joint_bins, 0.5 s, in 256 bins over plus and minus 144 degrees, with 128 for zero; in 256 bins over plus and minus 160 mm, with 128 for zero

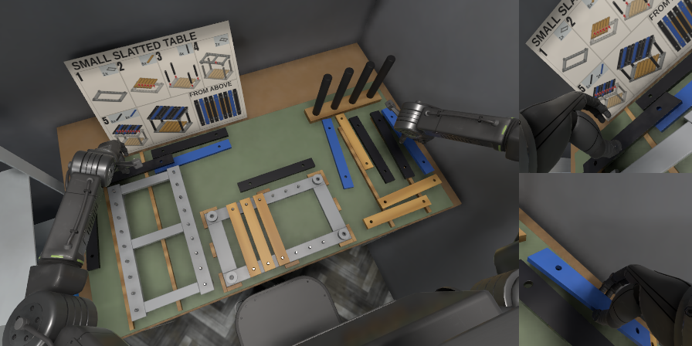R joints 82 64 -118 89 53 -75 131, 465 -491 56, 0 1 -100, 2 -100 -1, 25, tips 12 20 105, 20 57 105, 5 58 105, -8 35 47, -18 35 43. L joints 59 45 -67 69 53 -48 28, 655 318 98, 0 0 -100, -100 0 0, 38, tips 13 -14 104, 20 -65 105, 6 -64 105, -9 -34 55, -19 -34 49. Torso joints 819. Base. Camera 211 103 847, 35 -15 -92, -35 -94 2

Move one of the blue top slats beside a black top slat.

126 127 128 125 128 130 129 32 128 128 128 128 128 128 128 128 128 128 128 128 128 128 128 128 128 128 128 128 128 128 120 128 128 128 128 128 128 128 128 128 128 128 128 128 128 128 128 128 128 128
